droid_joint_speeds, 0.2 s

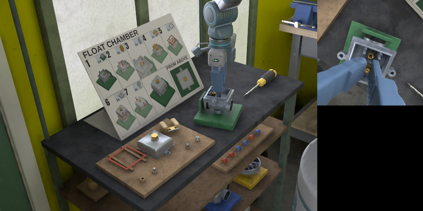R joints 29 38 104 0 38 137, 509 -265 109, 0 0 -100, 24 -97 0, 9. Torso joints 262. Base. Camera 19 759 745, 50 -69 -52, -83 -55 -7

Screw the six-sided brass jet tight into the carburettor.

[-0.01, 0.00, 0.00, -0.04, -0.01, 0.18, 0.94, 0.000, 0.000, 0.000, 0.00]
